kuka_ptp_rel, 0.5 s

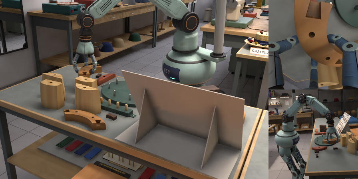R joints 8 43 77 1 51 -67, 594 -90 103, 4 -2 -100, 52 85 1, 69, tips 0 -42 146, 37 21 149, -36 24 147. Torso joints 290. Base. Camera 1199 1195 591, -54 -75 -39, -82 58 2

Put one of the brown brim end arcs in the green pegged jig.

PTP_REL {A1 -9.14, A2 -7.13, A3 14.08, A4 -2.26, A5 -6.77, A6 14.13}
GRIP(54.3)
